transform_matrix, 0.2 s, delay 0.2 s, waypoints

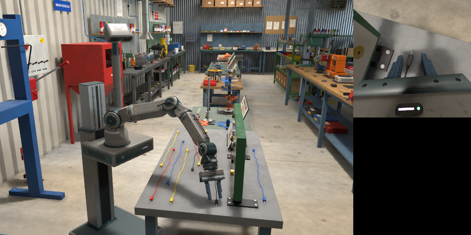R 806 -86 35, 44 -37 -82, -64 -77 0, 40. Base. Camera 1412 -1194 773, -58 77 -28, 80 60 0
matrix: 0.630 -0.643 0.436 0.806 -0.525 -0.766 -0.370 -0.086 0.572 0.004 -0.820 0.035; gripper: 0.040
base: 0.000 0.000 0.000

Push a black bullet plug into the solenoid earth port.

matrix: 0.628 -0.644 0.436 0.807 -0.527 -0.765 -0.370 -0.086 0.572 0.003 -0.820 0.013
